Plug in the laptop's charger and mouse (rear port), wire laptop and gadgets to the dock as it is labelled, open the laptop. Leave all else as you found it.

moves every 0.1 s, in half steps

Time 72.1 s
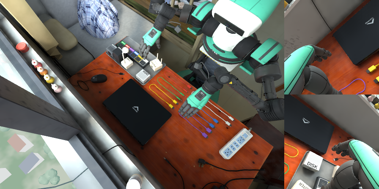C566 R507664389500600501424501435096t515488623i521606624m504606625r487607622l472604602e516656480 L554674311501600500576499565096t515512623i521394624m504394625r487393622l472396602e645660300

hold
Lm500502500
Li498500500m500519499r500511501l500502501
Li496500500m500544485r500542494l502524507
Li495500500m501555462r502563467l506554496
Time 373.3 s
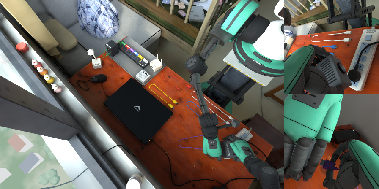C566 R587693258534594499502498400007t519531607i519561609m507545563r489543556l478542551e568666365 L606688259498600500497500400069t516494625i521410625m504410625r487410622l472406608e678634264

R504498501
R504498501t501508496
R504498499
R504498499498500499500
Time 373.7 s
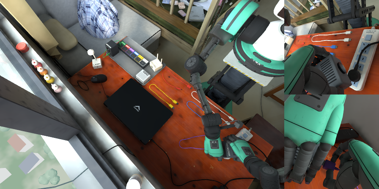C566 R588693258533594499500499400007t519531607i519561609m507545563r489543556l478542551e568666365 L606688259498600500497499400069t516494625i521410625m504410625r487410622l472406608e678634263

R504496501496500501500
hold
R503500505504500499500
R501502503511500499500
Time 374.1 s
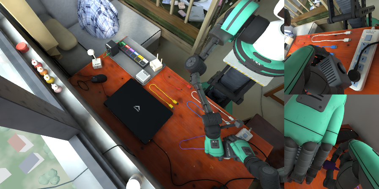C566 R588692258533594499500499400007t519531607i519561609m507545563r489543556l478542551e568666366 L606688259498600500497500400069t516494625i521410625m504410625r487410622l472406608e678634263

R502500501515500500500t502509495i501490494
R505498497513500500500i501489494
R508498496511500499500i501490494
R508498496508500500500t501511494i502488493
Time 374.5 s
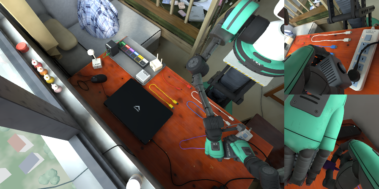C566 R588693258533594506500507400008t520531607i519561609m507545563r489543556l478542551e569663362 L606688259499600500497499400069t516494625i521410625m504410625r487410622l472406608e678634263

R509500499508500500500t501513493i502486492
R508500502502500501500t501515492i502485491
R508498502492500500500t501517491i503483490
R508498502485500500500t502519490i504482489
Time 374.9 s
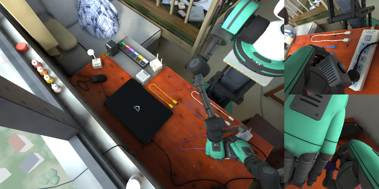C566 R589693258533594508500509400007t519531607i518561609m507545563r489543556l478542551e569662361 L606688259499600500497500400069t517494625i521410625m504410625r488410622l472407608e678634263

R508498502485500502500i504481488
R508498500493500502500
R507500498502500501500
R505500497507498498500
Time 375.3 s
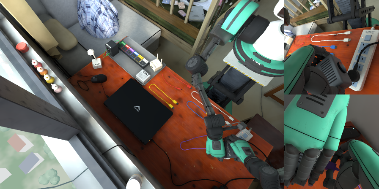C566 R589692258533594503499504400008t519531607i518561609m507545563r489543556l478542551e569664363 L606688259499600499497499400069t518494625i521410625m504410625r488410622l472407608e678634263

R504500499509498499500
Lm500519497r500508499l501504501
hold
hold
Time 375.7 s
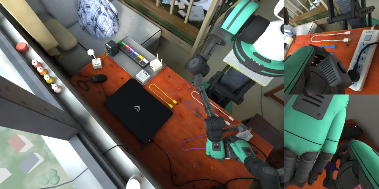C566 R589692258533594507500508400008t519531607i518561609m507545563r489543556l478542551e570663361 L606688259499600500497500400069t518494625i521410625m504410625r488410622l472408608e678634263

hold
Lt498440479i500537494r500509500
hold
R506500502t503527483i506475482
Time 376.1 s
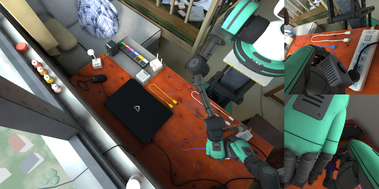C566 R589692258533594507500508400008t519531607i518561609m507545563r489543556l478542551e570663361 L606688259499600500497500400069t519494625i522410625m504410625r487411622l473409609e678634263

R508502502500496500500t503530479i507472477
R508504500500494500500t504532478i508471476
R508502500502494501500
R506502500506496500500 Lt496440479
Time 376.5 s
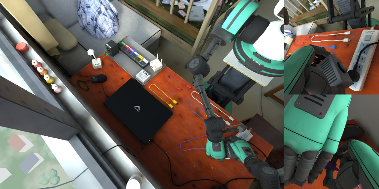C566 R590693258533594509503508400007t520531607i518561609m507545563r489543556l478542551e570662361 L606688259499600500497500400069t519494625i522410625m504410625r487411622l473409609e678634263

R508502500511498499500
R508502502506498500500
R507500504493498502500
R506500506483500501500
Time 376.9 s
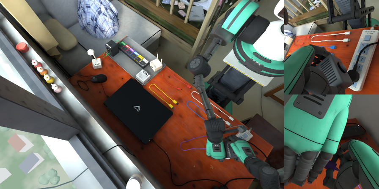C566 R590693259532594510504509400007t520532607i518562609m507545563r489543556l478542551e570661360 L606688259499600500497500400069t518494625i522410625m505410625r487411622l473409609e678634263

R505498504479500500500
R506498500
R508500496500498500500
R508500496508500500500
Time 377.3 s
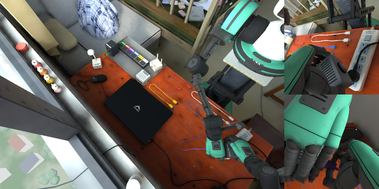C566 R590693258533594505504503400007t520532607i518562609m507545563r489543556l478542551e569665363 L606688259499600499497499400069t518494625i522410625m505410625r487411622l473409609e678634263

R506500500510500501500
Lt495440479i499536495r501508499l501501501
R506498502498498499500
R508500500
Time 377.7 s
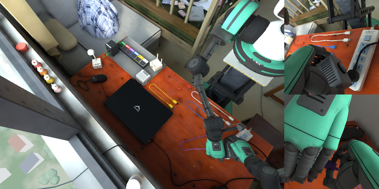C566 R590693259533594507504506400007t520532607i518562609m507545563r489543556l478542551e570663362 L606688258499600499497499400069t516494624i523410625m505410625r488410622l473408608e678634263

R511500497502500501500 Ll501503501
R513498498506502502500
R515498500506502500500
R516500503 Li498535495l500501501
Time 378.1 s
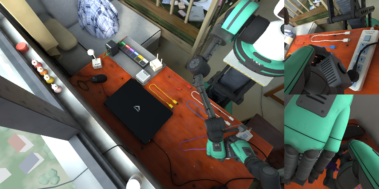C566 R590693259533594510503509400007t519532608i518562609m507545563r489543556l478542551e570663361 L607688258499600500497500400069t516494624i523410626m505410625r488410621l474408608e678634263

R518498503498500499500
R518498503494500500500
R520498502494500500500
R521498498496500501500
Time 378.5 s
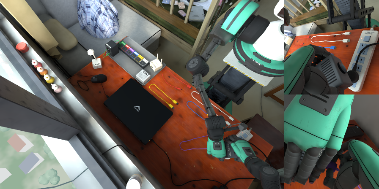C566 R591693259533594507502507400006t519533607i518563609m507545563r489543556l478542551e570664362 L607688259500600500497500400069t516494624i523410625m505410625r488410621l474408608e679634263

R524498497500500500500
R520498498503502499500
R518498502 Lt498440479l499503501
R518498503
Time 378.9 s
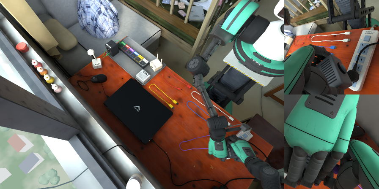C566 R593694259533594507500507400006t519533607i518563609m507545563r489543556l478542551e570665362 L607688259499600500497500400069t516494624i522410625m505410625r488410621l473408608e678634263

R520498502500500500500
Rt504529478i508468474
hold
hold
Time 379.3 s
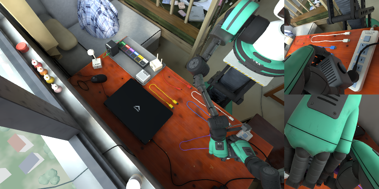C566 R593694259533594507499508400006t519534607i517564609m507545563r489543556l478542551e570665362 L607688259499600500497500400069t516494624i522410625m505410625r488410621l473408608e679634263

hold
hold
R508496502
R502496501
R502496501
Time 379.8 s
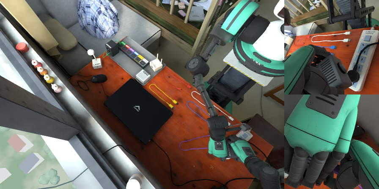C566 R593694259533594507499508400006t519534607i517564609m507545563r489543556l478542551e570665362 L606688259499600500497500400069t516494624i522410625m505410625r488410621l473408608e678634263

hold
hold
hold
R497498501
R487498502
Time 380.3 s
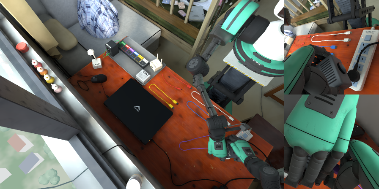C566 R592693259533594507500507400006t519533607i518563609m507545563r489543556l478542551e570665362 L606688259499600500497500400069t515495624i522411625m504410625r488410621l473408608e678634263

R472498502 Lt500439479r500509500
R464500501t503527481i508469476
R460498502t502523484i507471479m500501499r500501499l500501499
R460498500t501519488i506475484m500501498r500501498l500501498
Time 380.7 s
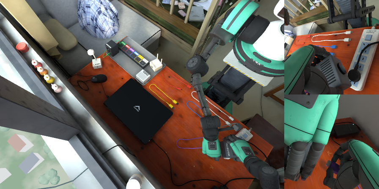C566 R586694259533594507500507400006t519533607i518563609m507545562r489543555l478542551e569663363 L606688259498600500497500400069t514495624i522411626m504410625r488410622l473407608e678634264

R468498501t501515491i505478487
R479500502t500513492i504481489
R487500502t500515492m500499501r500500501l501499501
Lt503439480l499503501
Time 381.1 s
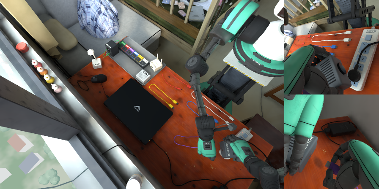C566 R580694259533594507500507400007t519531607i518561609m507545561r490543554l478542550e568662363 L606688259498600500497500400069t514495624i522411626m504410625r488410622l473407608e678634264

hold
hold
hold
hold
R497514503498500506500
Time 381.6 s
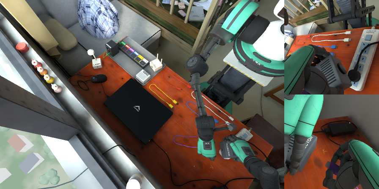C566 R580694259533594507500507400007t519531607i518561609m507545562r490543555l478542550e568662363 L606688259498600500497500400069t515495624i521411625m504410625r487410622l472408608e678634264

R494532505495500509500
R491550508492500512500e493522521
R489558509491498514500
R489564509491498514500
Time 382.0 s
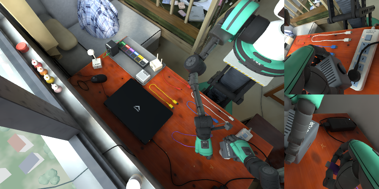C566 R579701260526596503500503400007t519531607i518561609m507545562r490543555l478542550e567666367 L606688259498600500497500400069t515495624i521411625m504410625r487410622l472408608e678634264

R492562506492498512500
R492550504495500509500
R495538503496500507500
R497524501
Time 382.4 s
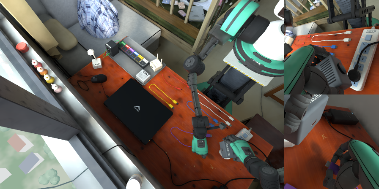C566 R576713261519598499501499400007t519531607i518561609m507545562r490543555l478542550e568671370 L606688259498600500497500400069t515495624i521411625m504410625r487410622l472408608e678634264

R499516502
R502508501 Lt503439479l499502501
R502506501
hold
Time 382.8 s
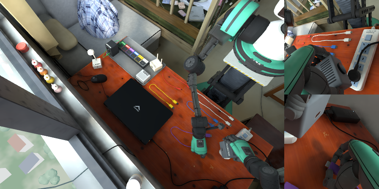C566 R576717261518598498501498400007t519531607i518561609m507545562r490543555l478542550e568672370 L606688259498600500497500400069t515495624i521411625m504410625r487410622l472408608e678634264

R499500502
hold
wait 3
R500502500
R500504500
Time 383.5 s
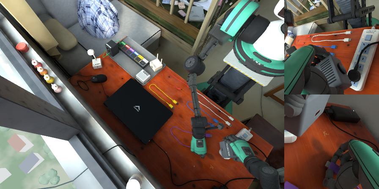C566 R576718261518598498501498400007t519531607i518561609m507545562r490543555l478542550e568672370 L606688259498600500497500400069t515494624i521410626m504410625r487410622l472408608e678634264

R502506501
R502506501
R502506501 Lt504439479l499501500
R499504502
